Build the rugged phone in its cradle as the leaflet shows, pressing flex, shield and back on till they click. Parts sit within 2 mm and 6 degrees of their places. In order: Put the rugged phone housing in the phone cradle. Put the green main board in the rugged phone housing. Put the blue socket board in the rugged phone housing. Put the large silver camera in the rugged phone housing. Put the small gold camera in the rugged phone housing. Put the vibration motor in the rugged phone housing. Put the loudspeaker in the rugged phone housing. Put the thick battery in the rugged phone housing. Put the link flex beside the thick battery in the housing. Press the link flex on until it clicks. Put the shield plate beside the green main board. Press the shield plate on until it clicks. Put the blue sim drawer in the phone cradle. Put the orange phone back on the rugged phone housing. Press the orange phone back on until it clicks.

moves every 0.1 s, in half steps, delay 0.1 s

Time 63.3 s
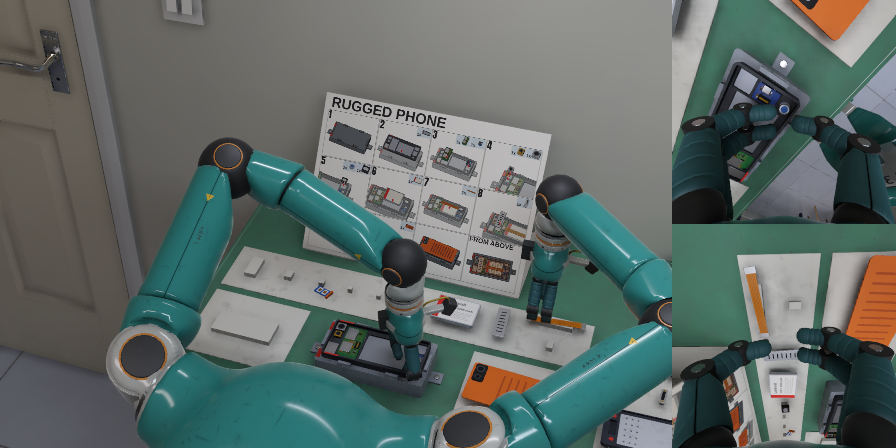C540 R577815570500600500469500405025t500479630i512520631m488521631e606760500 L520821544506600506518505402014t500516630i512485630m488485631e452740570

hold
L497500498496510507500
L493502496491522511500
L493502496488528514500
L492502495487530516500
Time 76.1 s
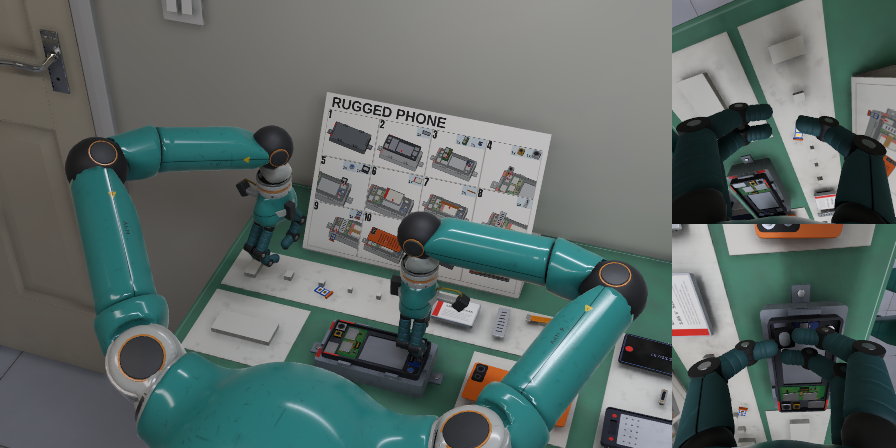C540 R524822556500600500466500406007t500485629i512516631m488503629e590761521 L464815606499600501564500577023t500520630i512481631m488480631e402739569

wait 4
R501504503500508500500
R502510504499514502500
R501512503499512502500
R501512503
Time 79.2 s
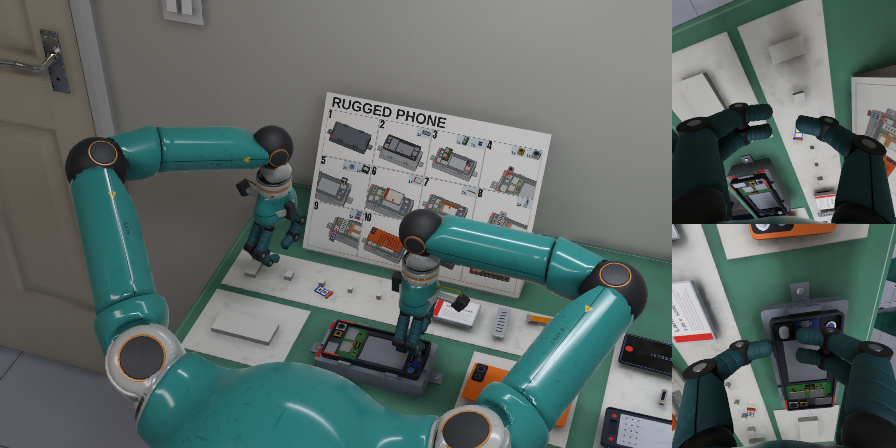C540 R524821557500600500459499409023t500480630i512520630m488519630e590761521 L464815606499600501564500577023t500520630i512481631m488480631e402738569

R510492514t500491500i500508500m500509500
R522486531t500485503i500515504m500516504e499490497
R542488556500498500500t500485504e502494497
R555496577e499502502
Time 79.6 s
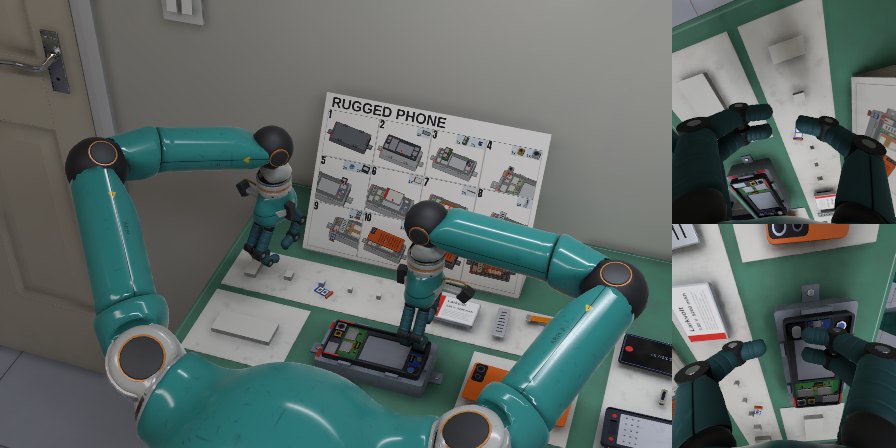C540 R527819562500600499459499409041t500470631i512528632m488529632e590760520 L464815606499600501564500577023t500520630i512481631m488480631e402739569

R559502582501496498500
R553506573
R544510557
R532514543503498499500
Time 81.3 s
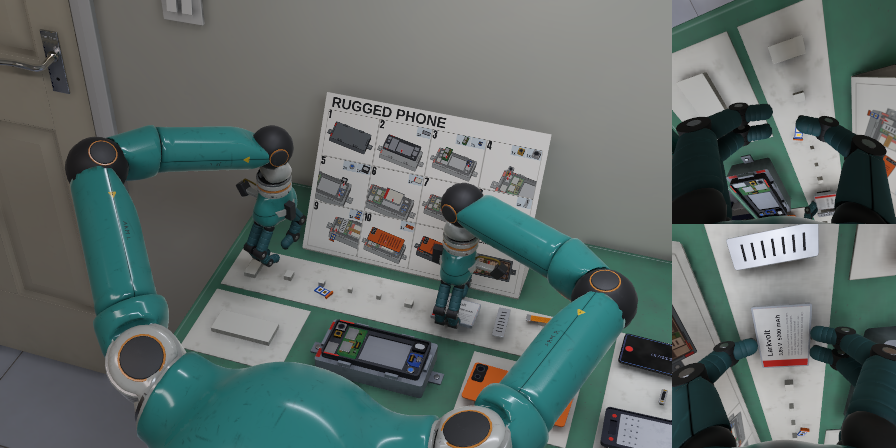C540 R542830583500600500462500407054t500464634i512534634m488535634e588768523 L464815606499600501564500577023t500520630i512481631m488480631e402738569

hold
hold
R502502501t500501500
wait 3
Rt500502499i500498500m500498500
Rt500504498i500497499m500496499
hold
Ri500497499
R500496500
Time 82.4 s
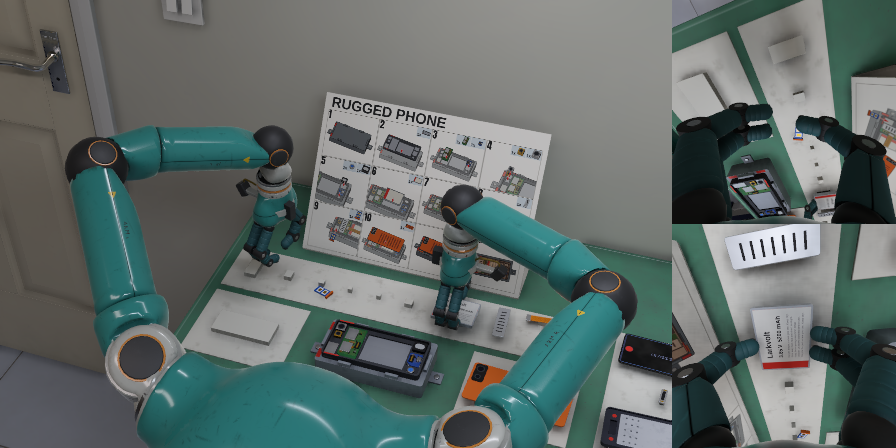C540 R542830583500600500462500407051t500466632i512534634m488534634e588768524 L464815606499600501564500577023t500520630i512481631m488480631e402738569

R500488500
R498478499e498482499
R497468498t500502500
R484466487500498500500t500502499i500498499m500498499
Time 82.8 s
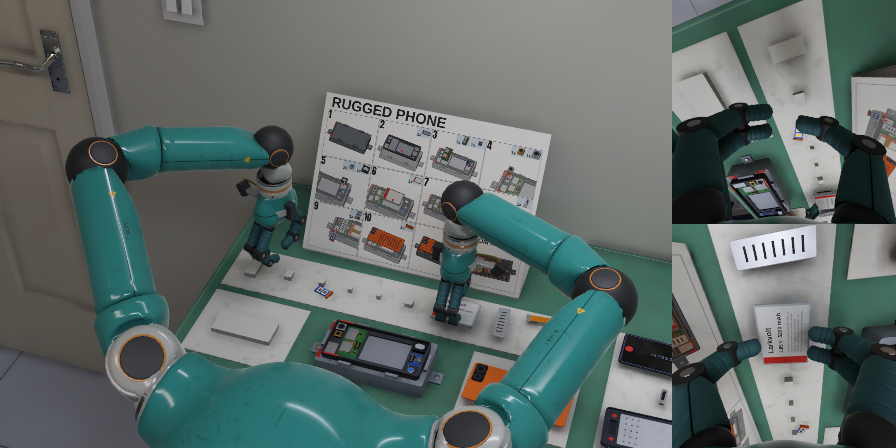C540 R542827583500600500462500407047t500468632i512532633m488532633e588766523 L464815606499600501564500577023t500520630i512481631m488480631e402739569

R467472471t500499498i500499497m500499497
R447480453t500502498i500498497m500498497
R431486438500498500500i500498498m500498498
R424488431i500497500m500497500e491486506
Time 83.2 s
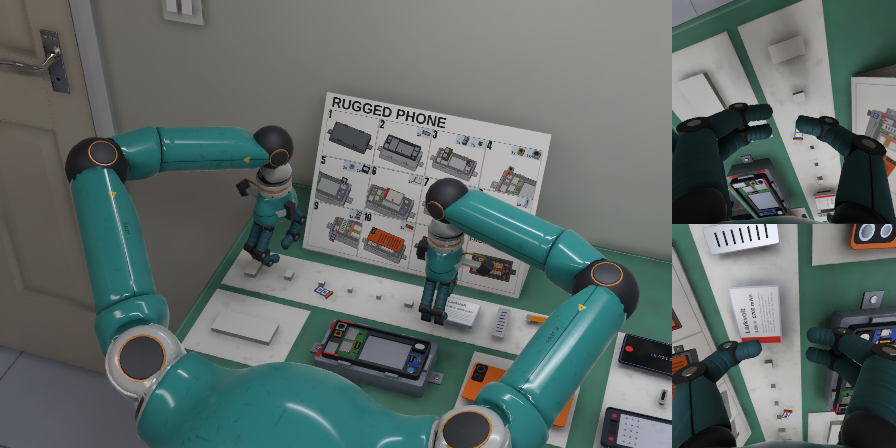C540 R534821575500600500463500407044t500469630i512530631m488530631e588763523 L464815606499600501564500577023t500520630i512481631m488480631e402739569

R422490429499498502500t500503500i500499500m500499500e483482508
R447494453499498502500t500505499i500498499m500498499
R479500481t500501500i500499500m500499500
R498500499t500502499i500498499m500498499
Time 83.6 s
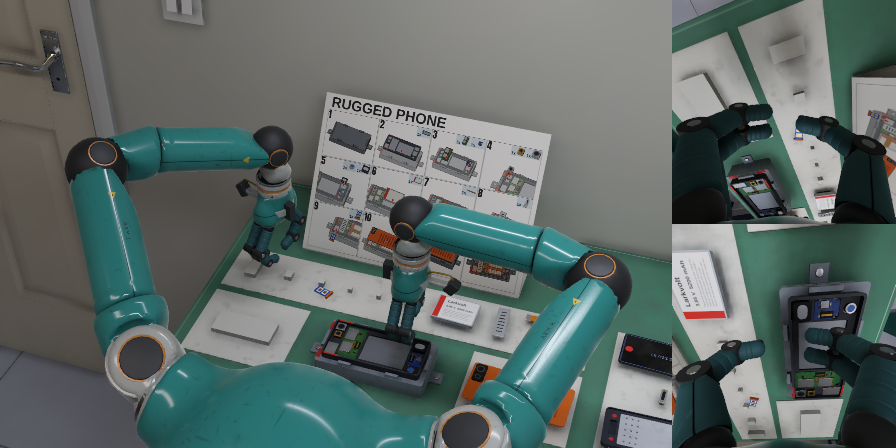C540 R520819563500600501465501406037t500473629i512528630m488528630e585760524 L464815606499600501564500577023t500520630i512481631m488480631e402739569

Rt500498501i500499501m500500501
R507500507500500500500t500492503i500508504m500508504
R523502520t500491504
R541504536500502500500
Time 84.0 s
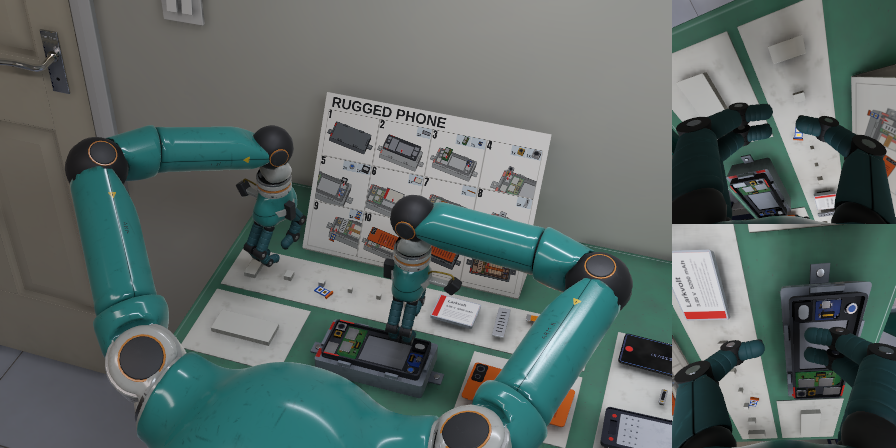C540 R521819564500600500465500406039t500472630i512528631m488528631e585760524 L464815606499600501564500577023t500520630i512481631m488480631e402739569

R556504549500504500500
R564504556i500501501
R563506553500502500500t500499501
R553508547500502500500e504504498
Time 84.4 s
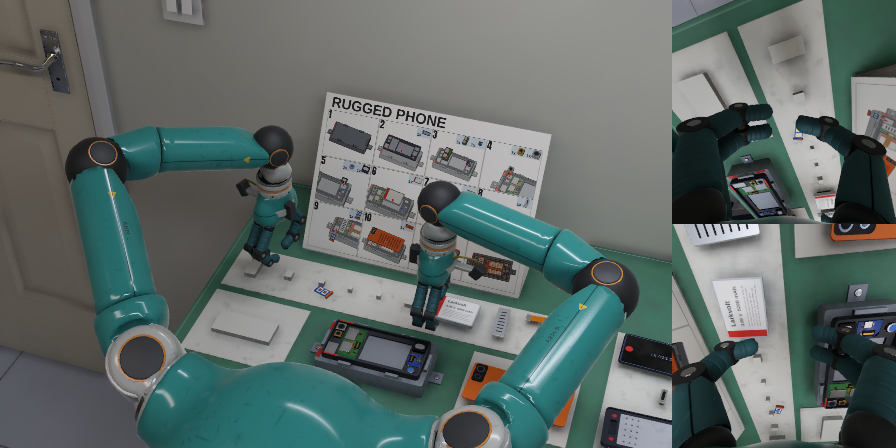C540 R533821575500600500463500407053t500465633i512535634m488535634e588762523 L464815606499600501564500577023t500520630i512481631m488480631e402739569

R542510537501502498500
R530514527501502498500
R516522515
R507522507
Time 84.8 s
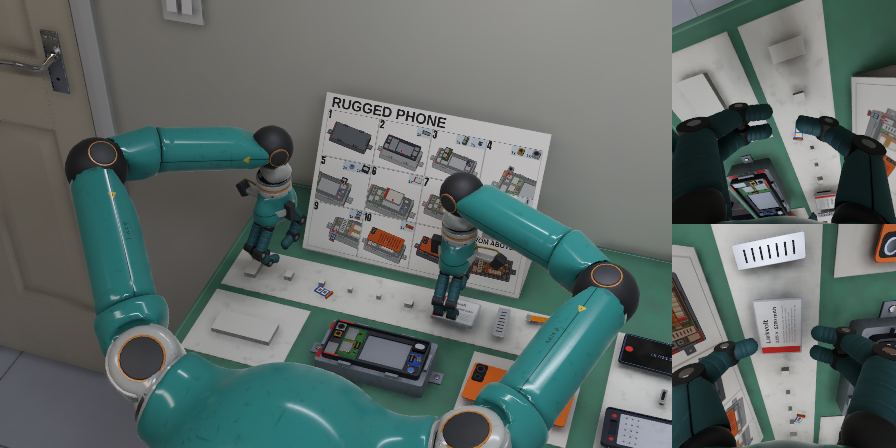C540 R542823582500600500462500408054t500464634i512535635m488535634e588764523 L464815606499600501564500577023t500520630i512481631m488480631e402739569

R503512502
hold
hold
hold
hold
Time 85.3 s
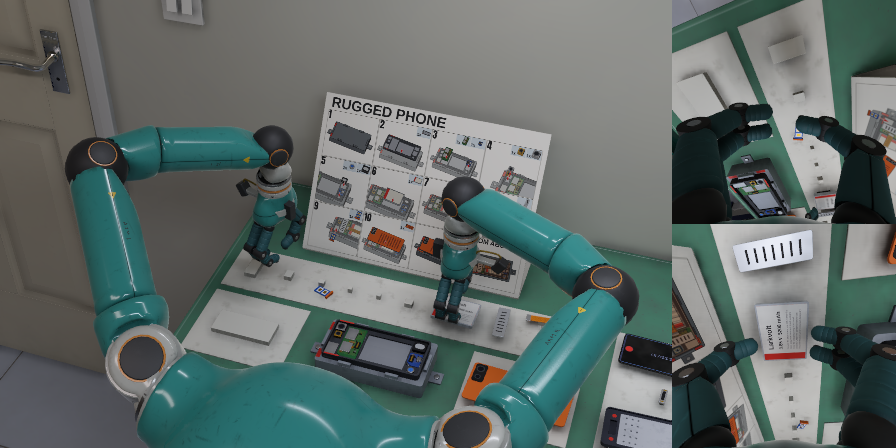C540 R542826583500600500462500408054t500464634i512535635m488535634e588765523 L464815606499600501564500577023t500520630i512481631m488480631e402739569

R500510500
R500518500
R500524500
R500522500
hold
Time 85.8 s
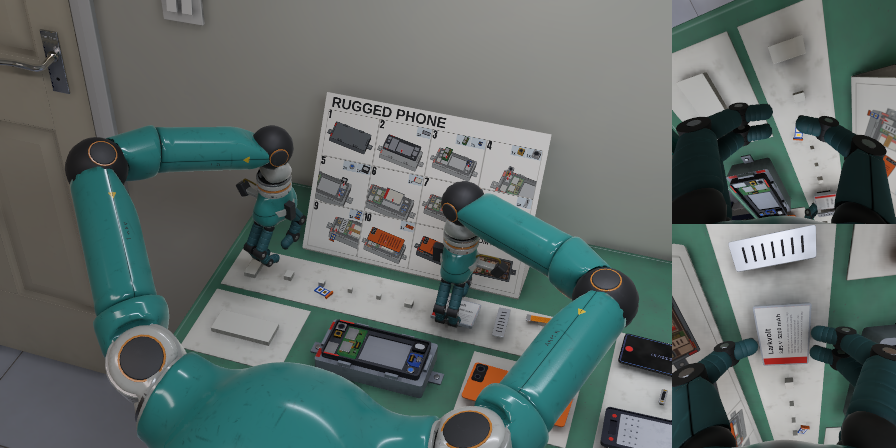C540 R542829583500600500462500408054t500464634i512535635m488535634e588767523 L464815606499600501564500577023t500520630i512481631m488480631e402739569

R500504500
Rm500500501
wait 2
Rt500503499i500498500m500497500
Rt500505498i500496499m500495498
Rt500507498i500494499m500494498
Rt500504499i500497500m500496499
hold
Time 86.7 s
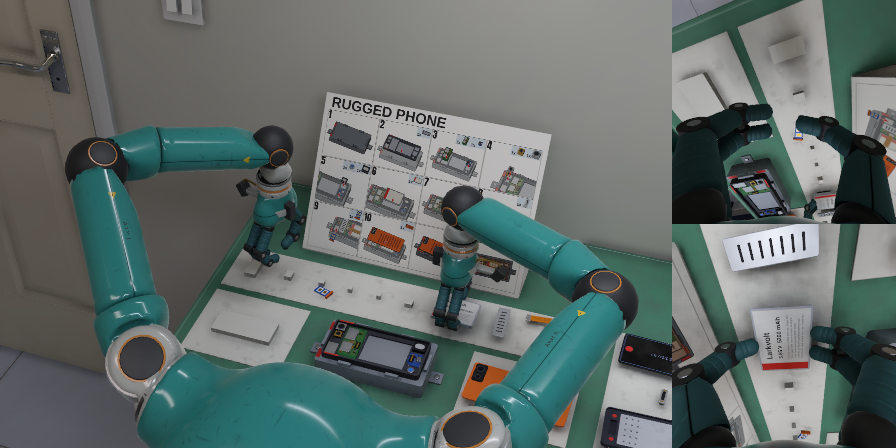C540 R542830583500600500462500408052t500465633i512534635m488534634e588768523 L464815606499600501564500577023t500520630i512481631m488480631e402739569

hold
R500496500
R500488500
R500478500
R500468500i500498499
R488462490t500502499
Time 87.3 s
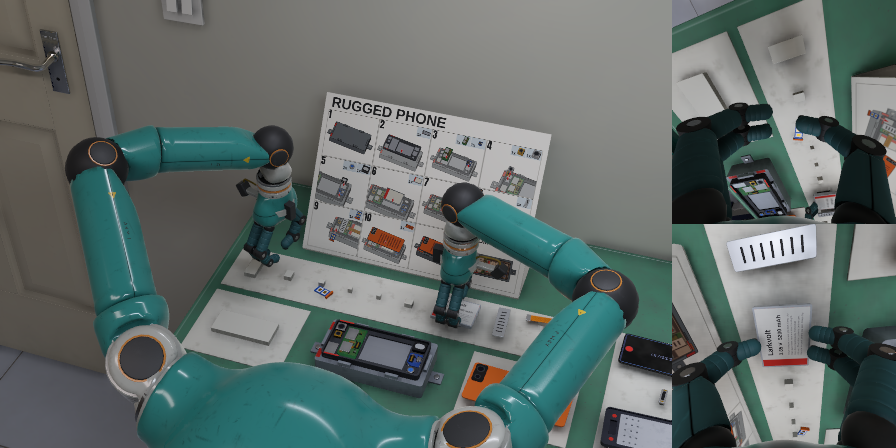C540 R542828583500600500462500408047t500468632i512532635m488532634e588767523 L464815606499600501564500577023t500520630i512481631m488480631e402739569

R468464472i500498499m500499499e496472499
R447472453500498500500t500501498i500498497m500498497
R430484439498496499500t500501498i500498497
R421492431t500502498
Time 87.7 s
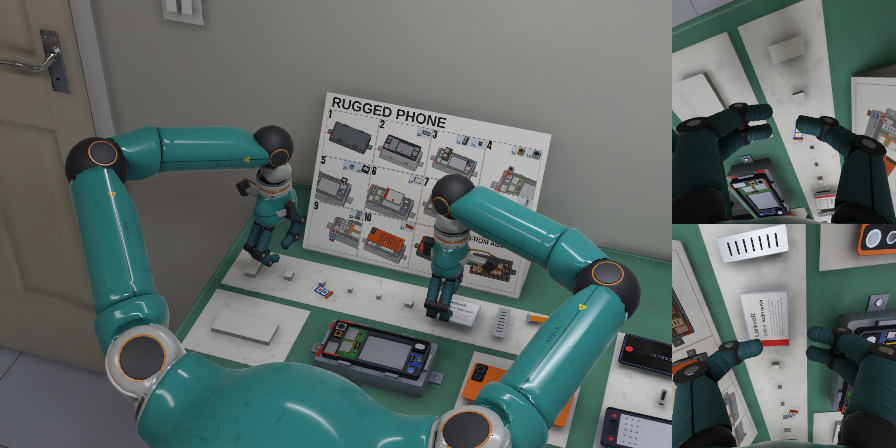C540 R538821579500600500462500408044t500470631i512531634m488531633e588762522 L464814606499600501564500577023t500520630i512481631m488480631e402739569

R420494428499496502500t500502499i500498499m500498499
R433496439e485488509
R463498469
R490500493
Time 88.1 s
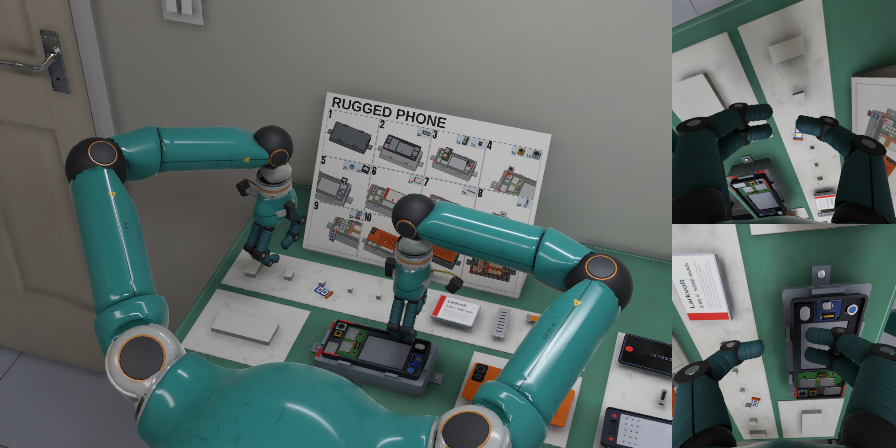C540 R520819563500600500465500406040t500472629i512528631m488528631e585760525 L464815606499600501564500577023t500520630i512481631m488480631e402739569

hold
R502500501500500500500t500496500i500503499m500504500
R514500512t500493503i500506502m500506503
R532502528m500506502
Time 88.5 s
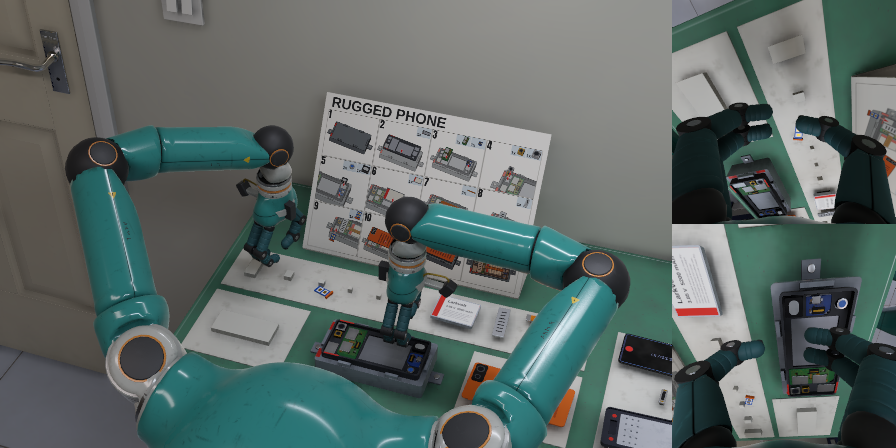C540 R519819562500600500464500407039t500472629i512528631m488528631e584759525 L464815606499600501564500577023t500520630i512481631m488480631e402739569

R551506546500502500500t500496502
R565506557500504500500
R567506558500504500500
R566508556e508506496
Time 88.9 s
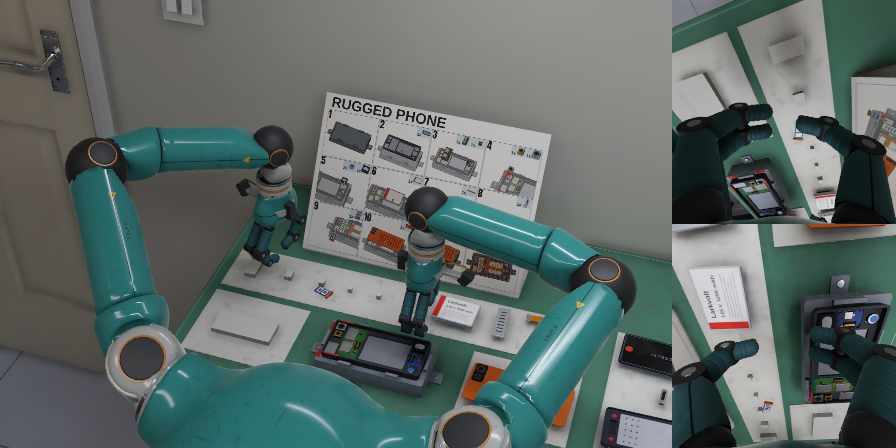C540 R529820571500600500463500407051t500465632i512533633m488534633e587762523 L464815606499600501564500577023t500520630i512481631m488480631e402739569

R553510547500502500500e505506496
R541512536e502504501
R525518524e499508502
R516524513
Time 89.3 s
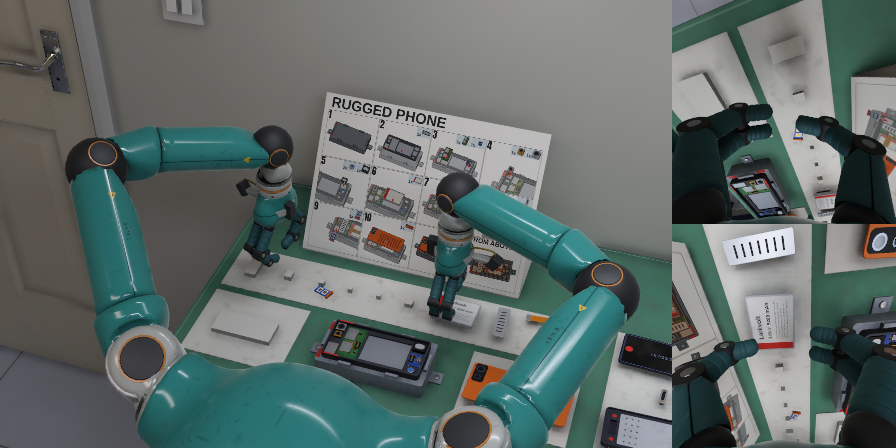C540 R540822581499600499462499408051t500465632i512534633m488534633e588763523 L464815606499600501564500577023t500520630i512481631m488480631e402739569

R506518506
hold
hold
hold
